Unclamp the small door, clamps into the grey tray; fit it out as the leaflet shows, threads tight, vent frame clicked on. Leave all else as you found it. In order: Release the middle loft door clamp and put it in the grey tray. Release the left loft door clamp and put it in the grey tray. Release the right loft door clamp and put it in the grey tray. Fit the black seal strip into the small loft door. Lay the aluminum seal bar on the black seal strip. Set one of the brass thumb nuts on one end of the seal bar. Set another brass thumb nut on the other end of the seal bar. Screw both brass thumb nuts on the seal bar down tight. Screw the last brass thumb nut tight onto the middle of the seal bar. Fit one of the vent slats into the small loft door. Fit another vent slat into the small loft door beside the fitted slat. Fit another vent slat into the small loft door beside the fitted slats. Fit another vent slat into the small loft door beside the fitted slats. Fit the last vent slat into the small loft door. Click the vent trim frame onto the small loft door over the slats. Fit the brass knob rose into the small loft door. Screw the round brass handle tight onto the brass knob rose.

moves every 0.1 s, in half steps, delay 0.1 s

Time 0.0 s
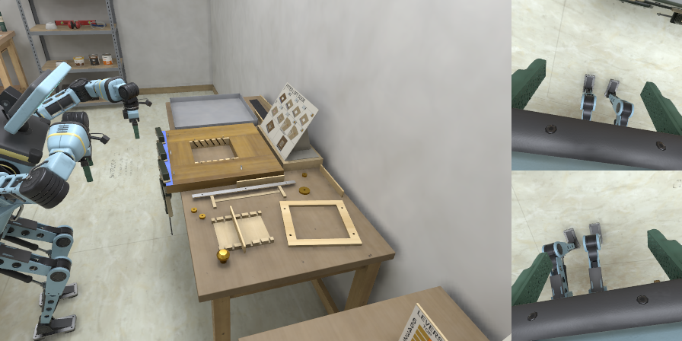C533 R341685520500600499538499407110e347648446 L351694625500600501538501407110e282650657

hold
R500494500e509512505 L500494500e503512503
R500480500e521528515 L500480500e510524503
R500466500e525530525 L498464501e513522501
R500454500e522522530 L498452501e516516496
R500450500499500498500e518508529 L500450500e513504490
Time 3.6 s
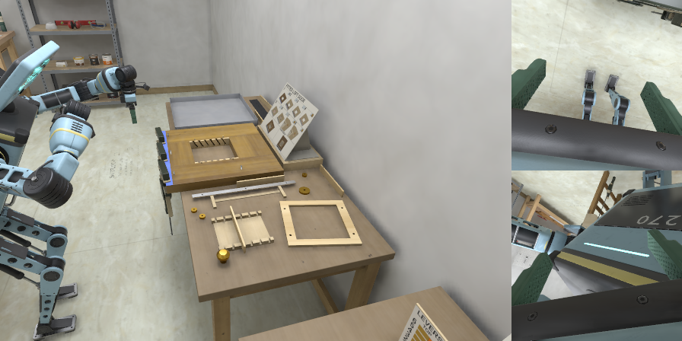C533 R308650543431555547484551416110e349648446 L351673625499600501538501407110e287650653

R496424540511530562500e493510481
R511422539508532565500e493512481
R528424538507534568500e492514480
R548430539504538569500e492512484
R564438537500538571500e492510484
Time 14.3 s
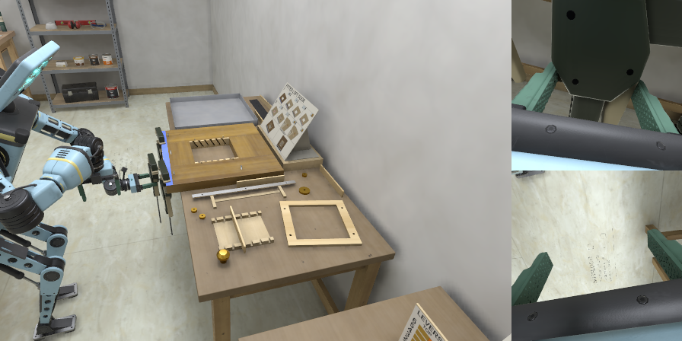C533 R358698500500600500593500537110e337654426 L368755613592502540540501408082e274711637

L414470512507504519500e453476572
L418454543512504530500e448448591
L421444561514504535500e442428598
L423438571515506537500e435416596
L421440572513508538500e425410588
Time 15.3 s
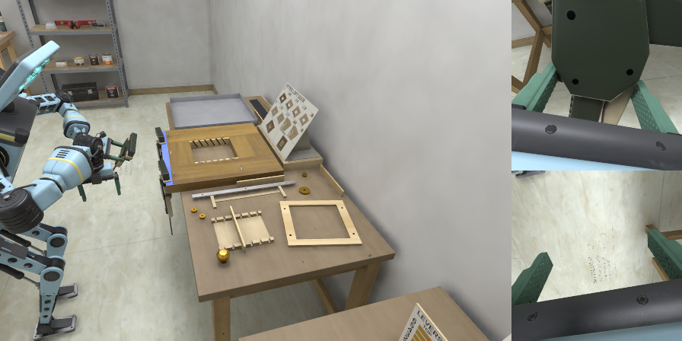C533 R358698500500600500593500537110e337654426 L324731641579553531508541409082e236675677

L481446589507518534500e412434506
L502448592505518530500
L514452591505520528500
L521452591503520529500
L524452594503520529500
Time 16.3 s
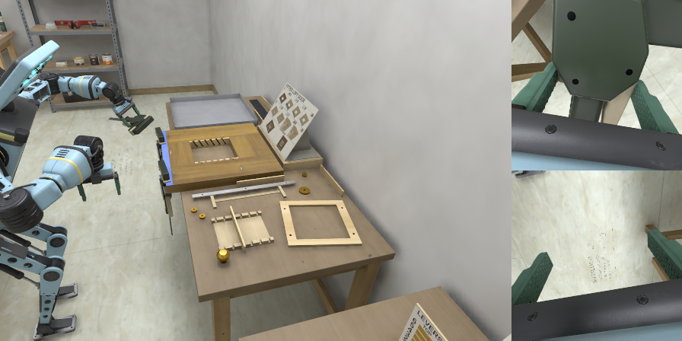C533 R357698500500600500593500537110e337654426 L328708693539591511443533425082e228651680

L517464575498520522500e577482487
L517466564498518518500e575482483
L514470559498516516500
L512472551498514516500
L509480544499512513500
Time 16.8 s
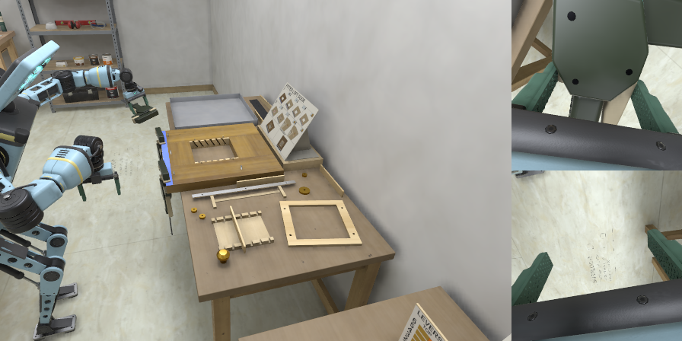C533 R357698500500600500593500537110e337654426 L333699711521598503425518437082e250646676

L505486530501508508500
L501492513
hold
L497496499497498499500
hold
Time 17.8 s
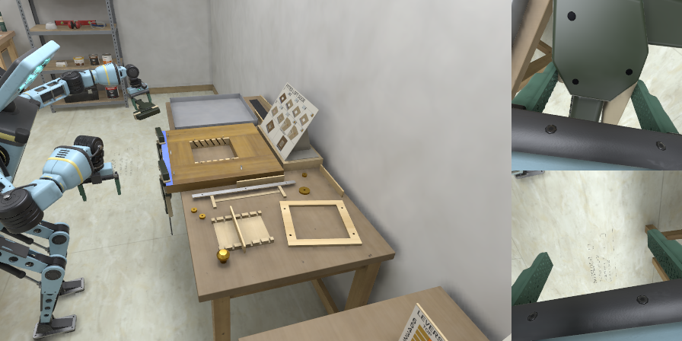C533 R358698500500600500593500537110e337654427 L336697717516599503421514441082e263646672

B520516490
B525520488
B530523486
B534525484
B538528482
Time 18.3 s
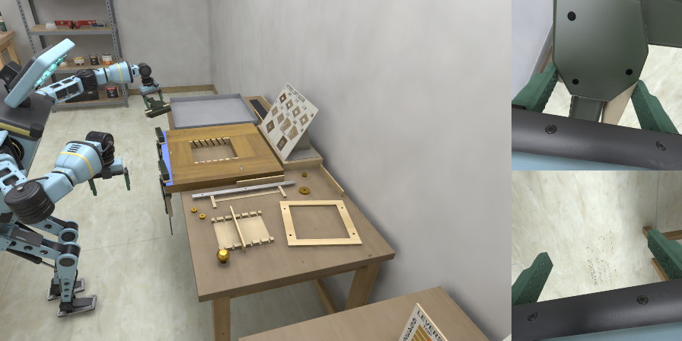C533 R365698510500600500595500532110e341654435 L352697727516599502418514444082e276646683

B541530480
B543532479
B546534478
B548536477
B549536476
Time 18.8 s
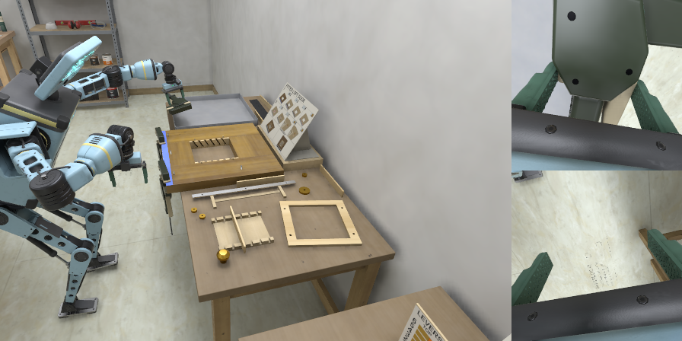C533 R379698524500600500597500525110e348654451 L383697742516599501414514451082e303646703

B549537476
B550537476
B549537476
B548536476
B547534477
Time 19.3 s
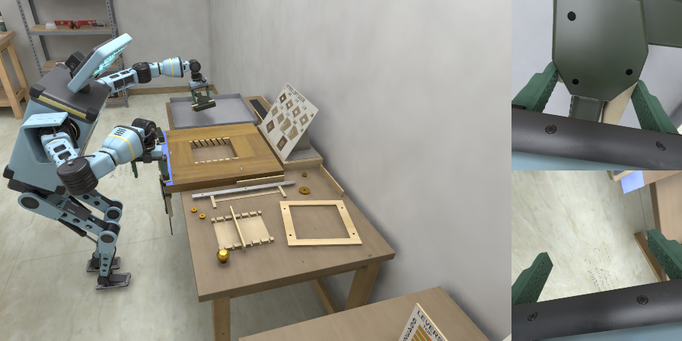C533 R396698539500600500599500516110e359654470 L420697756516599499410514459082e337646725

B545533479
B542531480
B538529481
B535526483
B531523485
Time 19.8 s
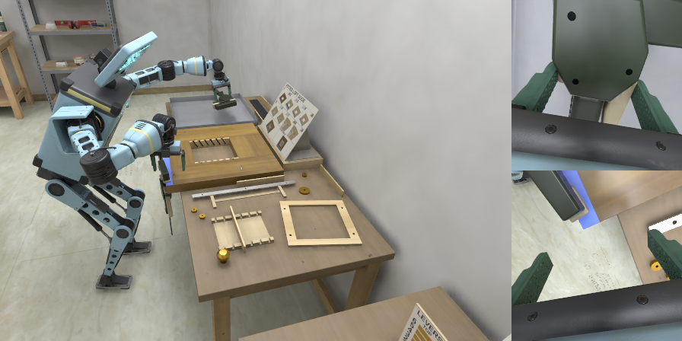C533 R411698551500600500600500508110e369654485 L453697765515599498407514466082e368646741

B527520487
B522517489
B517513492
B512509494
B506505497
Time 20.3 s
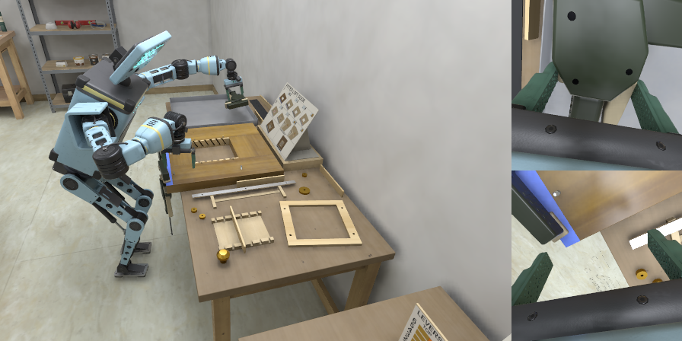C533 R420698557500600500600500504110e376654493 L471697769515599497406514470082e387646749

hold
hold
hold
L500496500497500499500
hold
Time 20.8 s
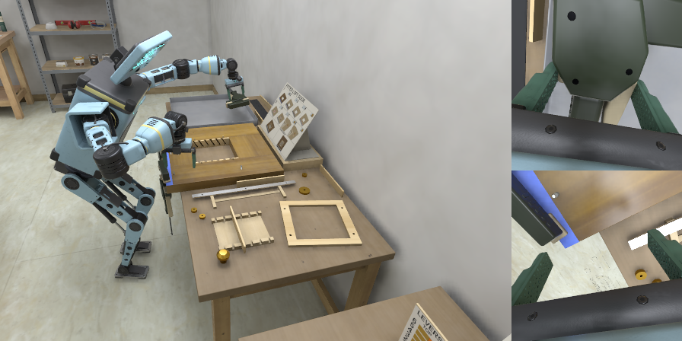C533 R420698557500600500600500503110e377654494 L472697769515599497406514470082e388646750

hold
hold
L504512494
L511534489
L518554485497502499500
L519564482
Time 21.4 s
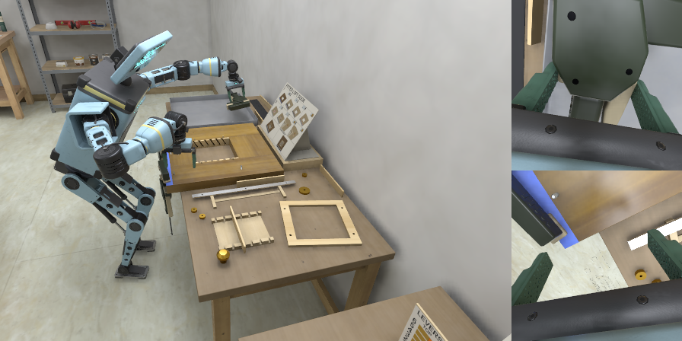C533 R421698557500600500600500503110e377654494 L473701768516599497406514470082e390648749

L515558483498502501500
L507546491
L502534495
L500528500
L500512500
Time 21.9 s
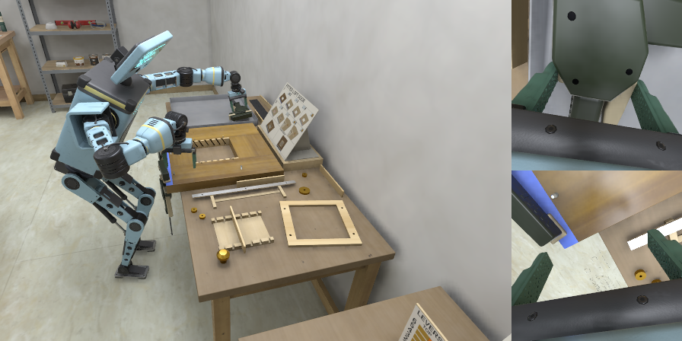C533 R421698557500600500600500503110e377654494 L476717765515599496405513471082e394657745

hold
hold
hold
hold
L497496497
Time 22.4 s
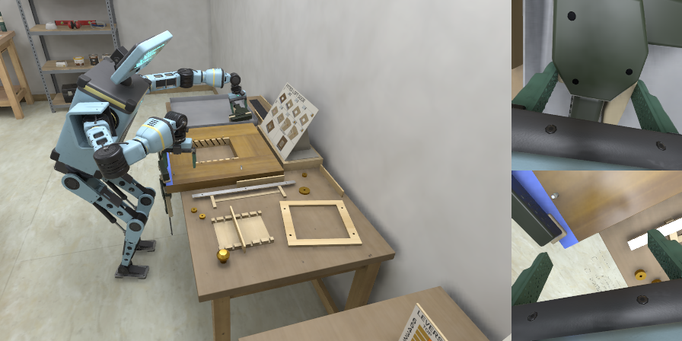C533 R421698557500600500600500503110e377654494 L476719765515599496405514471082e394658744

hold
hold
hold
hold
L501496497499502498500
L501498497
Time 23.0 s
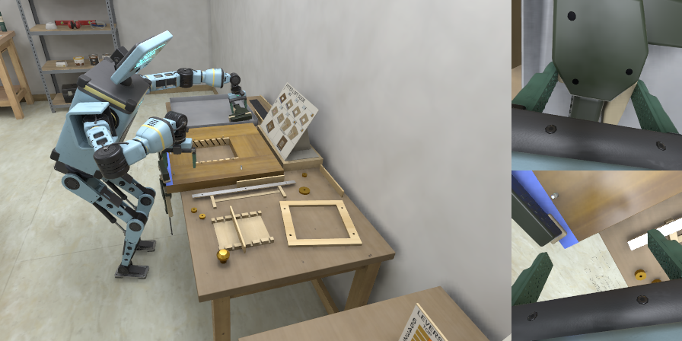C533 R421698557500600500600500503110e377654494 L476719765515599496405514472082e394658745

L499502498
L500504500
L500506500497500499500
L499506498
L497506499
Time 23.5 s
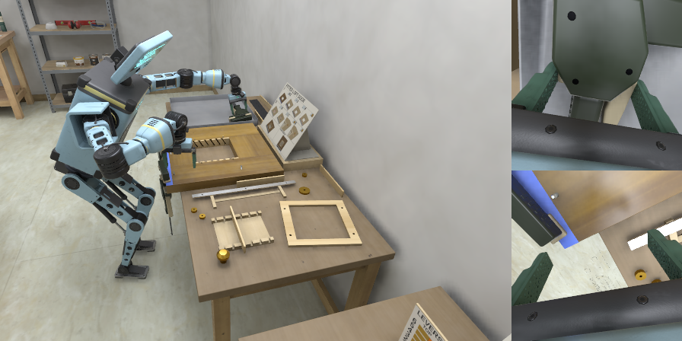C533 R421698557500600500600500503110e377654494 L477721765516599497405514472082e394659745

L497504499
L499506498
L499506498
L500496500
L499494498
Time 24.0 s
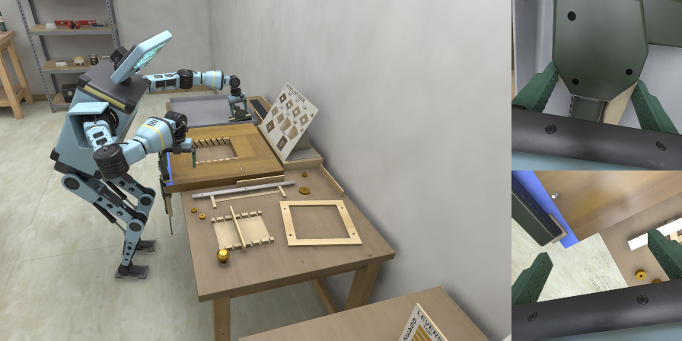C533 R420698557500600500600500503110e377654494 L476723765517598496405515472082e394660745

hold
hold
hold
hold
L499500498500500500518
hold
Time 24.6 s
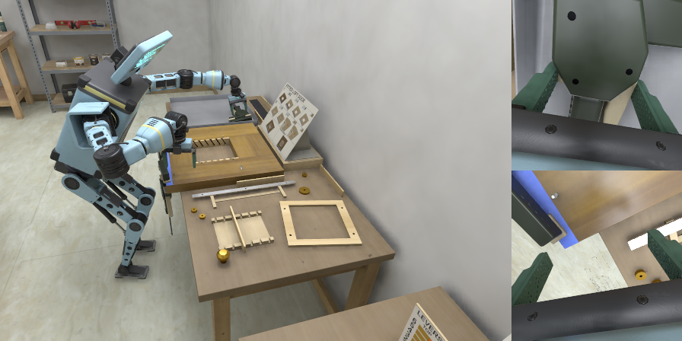C533 R421698557500600500600500503110e377654494 L477723765516599497405515472082e394660745

hold
hold
L498498501
L498482501
L500464500
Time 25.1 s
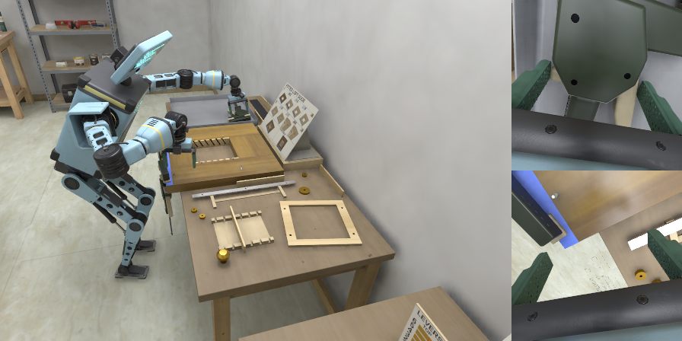C533 R421698557500600500600500503110e377654494 L476722765516599497405515472100e394660745

L500444500
L500430500
L498440501
L498460501
L500480500
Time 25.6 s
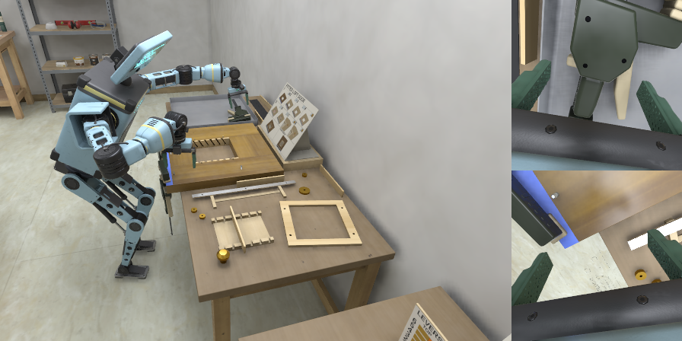C533 R420698557500600500600500503110e377654494 L476708765516599497405515472100e393653746

hold
hold
hold
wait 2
L501500502
hold
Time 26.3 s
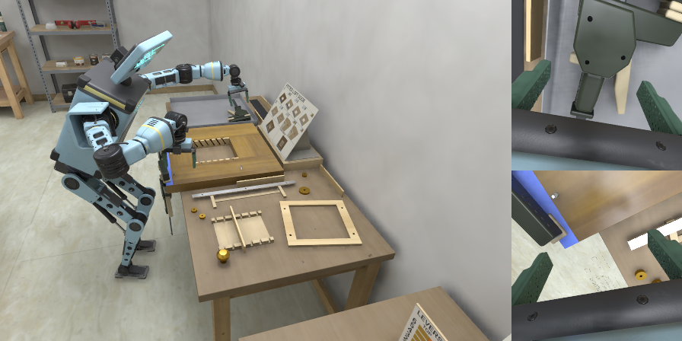C533 R420698557500600500600500503110e377654494 L476705765516599497405515472100e393652746

hold
L502502499
hold
L500500500
B494499505
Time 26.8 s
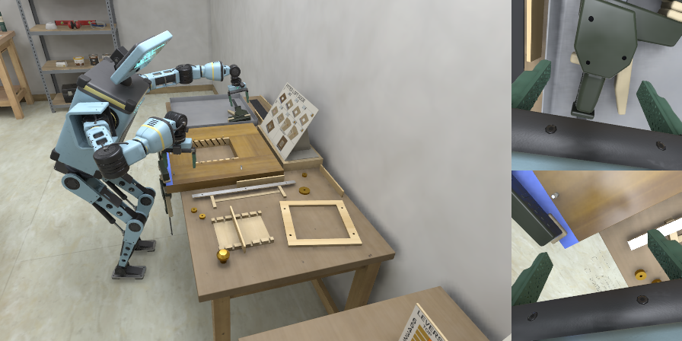C533 R421698557500600500600500503110e377654494 L477706765516599497405515472100e393652745

B485496513
B474493522
B463491531
B454488538
B447486544
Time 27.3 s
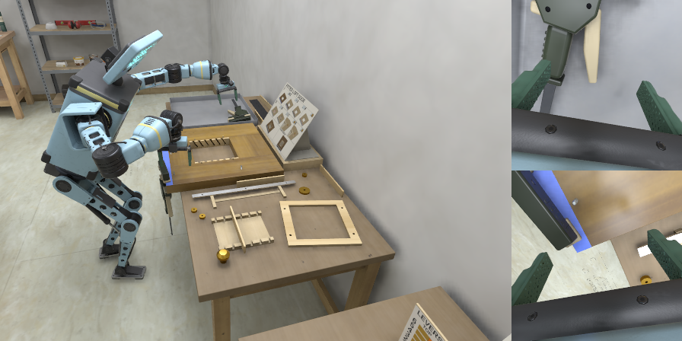C533 R413698561500600500599500511110e375654495 L453706773516599498407514465100e376652747

B442484549
B439483553
B437482554
B437482554
B439483552
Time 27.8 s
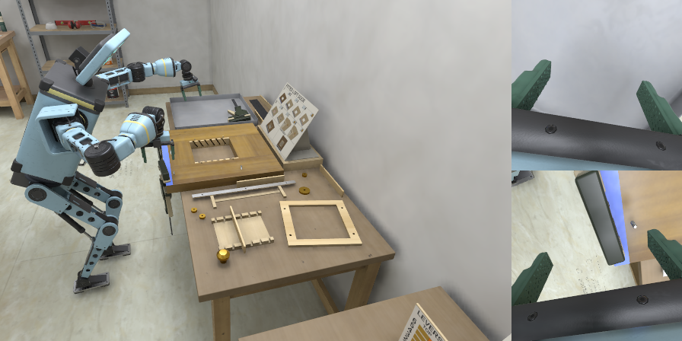C533 R392698570500600500595500530110e368654498 L390706785516599501416515448100e321652745

B443485549
B449486544
B456488538
B465491530
B474494522
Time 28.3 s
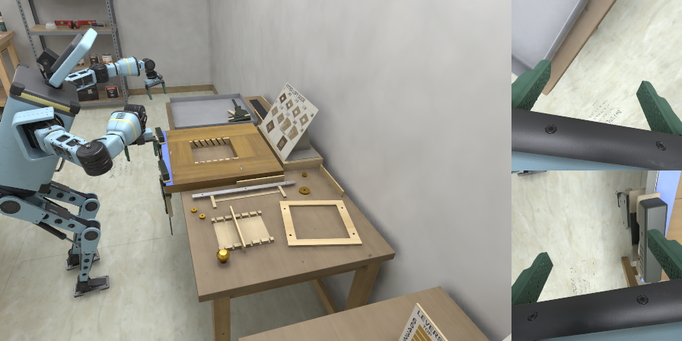C533 R373698573500600500589500546110e361654498 L335705785516599504426515434100e271652734

B485496513
hold
hold
hold
hold
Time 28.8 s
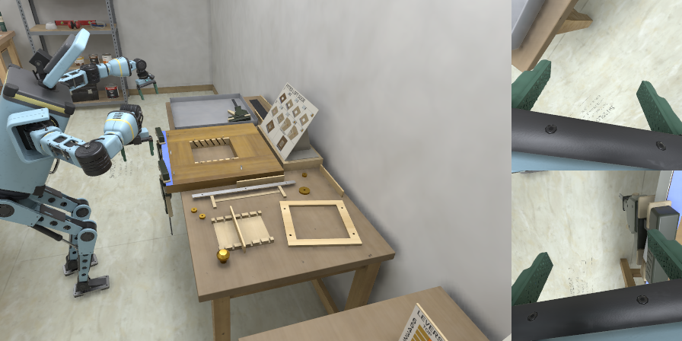C533 R370698574500600500587500549110e359654498 L325706785516599504428515432100e260652729

hold
hold
hold
L504508483500494496510
L507516463502490489500
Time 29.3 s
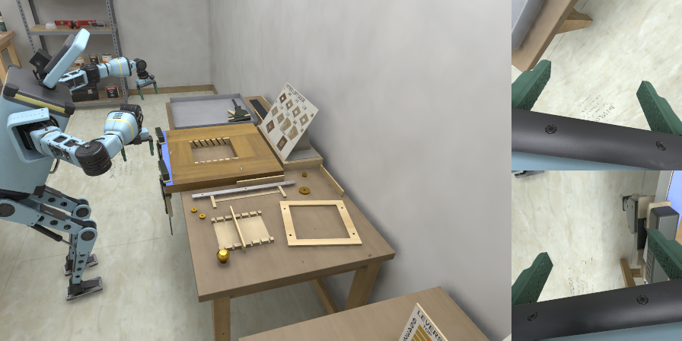C533 R370698574500600500587500549110e359654498 L325706784516599505429515432100e260652729

L509520447502486484500
L513524439503484480500
L515526434503482480500
L515530423501480476500
L518536409504478471500e441510508
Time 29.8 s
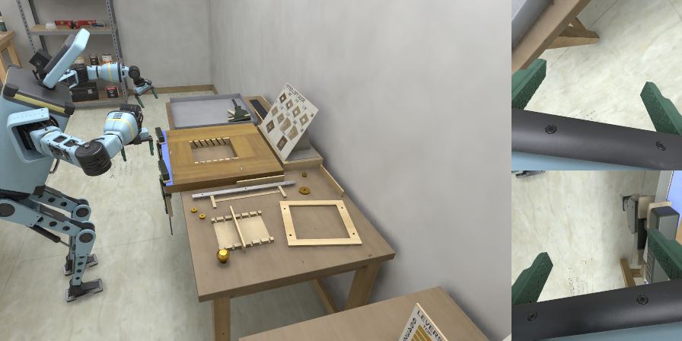C533 R370698574500600500587500549110e359654498 L329712768531594511443528423110e240654735

L518540398502474467500e450512504
L522542391499474464500e462526502
L523544388498474462500e474546499
L521544389497476465500e488562496
L520538393496476463500
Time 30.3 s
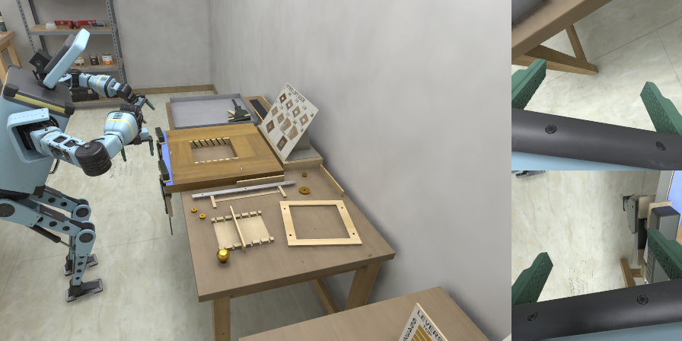C533 R370698574500600500587500549110e359654498 L334723739556580522475542413110e228661736

L522542391495476461500
L523542388495478459500
L523540388494480457500
L521538389493482455500
L518538388491484456500e543600455
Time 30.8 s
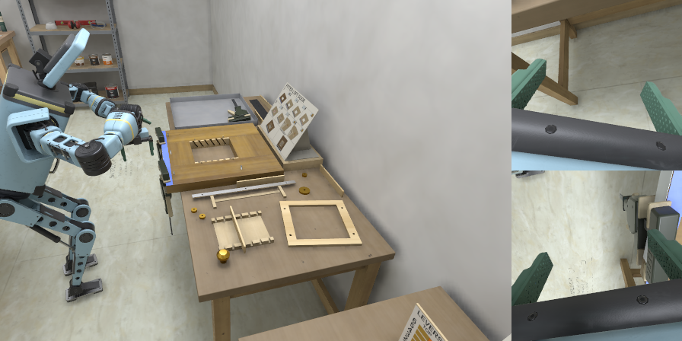C533 R370698574500600500587500549110e359654498 L339734709576557532509540409110e233681732

L518538388491486456500e545600444
L520540387491488456500e542606427
L518540386490488457500e537604414
L518540386490490457500e534596405
L516538386490494457500e532584400
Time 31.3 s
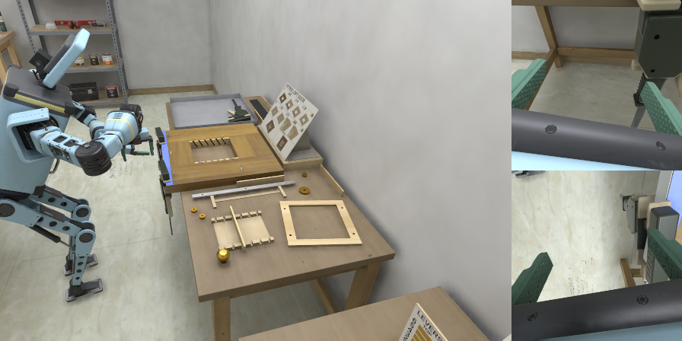C533 R370698574500600500587500549110e359654498 L344745678588527539534521408110e244710715

L513536392490494457500e531572398
L511530408490496463500e528554407
L508520432492498475500e521534432
L504512462496500484500
L502506484500500494500
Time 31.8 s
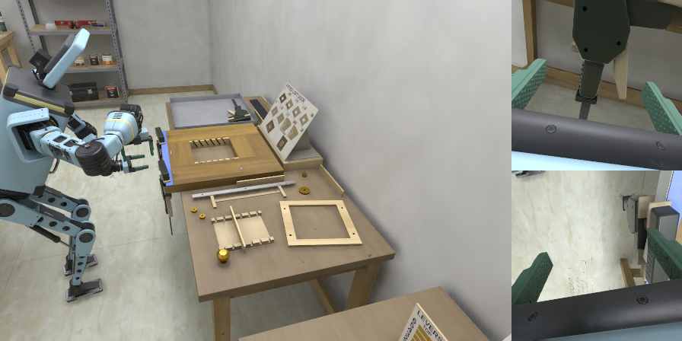C533 R370698574500600500587500549110e359654498 L347753653591501542542501409110e252727690

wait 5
L501500502
hold
hold
hold
L516500509
